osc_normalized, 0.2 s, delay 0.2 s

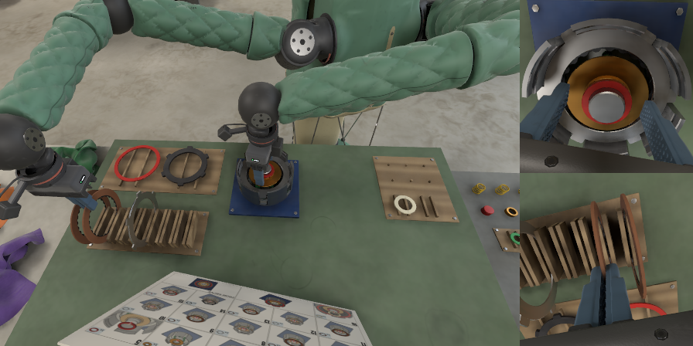R 482 -870 139, 0 0 -100, -31 -95 0, 3. L 458 -459 91, -1 0 -100, -87 50 0, 73. Camera 838 -536 629, -56 10 -82, 24 97 -5

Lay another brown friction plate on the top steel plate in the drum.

[0.000, 0.013, 0.279, 0.011, -0.003, 0.000, 1.00, 0.053, -0.077, 0.170, -0.185, 0.056, -0.002, -0.20]
